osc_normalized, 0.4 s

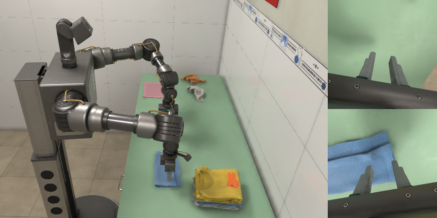R 476 -208 835, 0 0 -100, -15 -99 0, 40. L 521 151 891, 0 0 -100, -99 14 0, 30. Base. Camera 283 -1192 1838, 13 84 -53, 99 -14 3

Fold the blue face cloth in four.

[-0.001, 0.000, -0.146, -0.001, 0.001, 0.006, 0.28, 0.000, 0.005, 0.003, 0.000, 0.000, 0.000, 0.46, 0.000, 0.000, 0.000]
